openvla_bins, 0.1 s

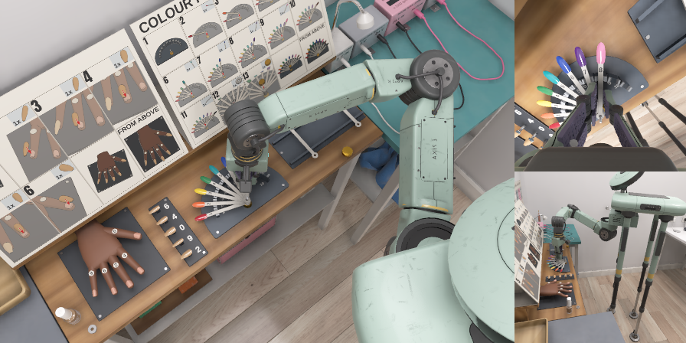R -21 15 1087, -1 41 91, 100 4 -1, 10. Base. Camera 1048, 1 -41 -91

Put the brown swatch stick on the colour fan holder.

129 125 124 128 128 128 47 128 128 128
